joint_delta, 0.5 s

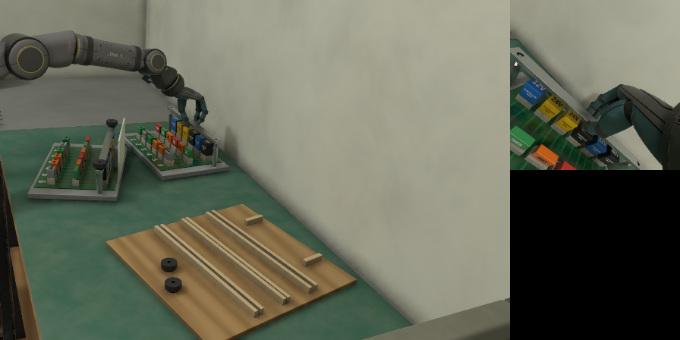R joints -16 67 -5 35 -9 34 19, 738 159 92, 15 0 -99, 99 5 15, 12, tips 13 25 105, 20 49 105, 5 50 105. Torso joints 502. Base. Camera 179 -1191 590, 46 80 -39, 88 -45 11

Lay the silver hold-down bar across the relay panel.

R499515498500499486504488t502510498i498492498m500499500
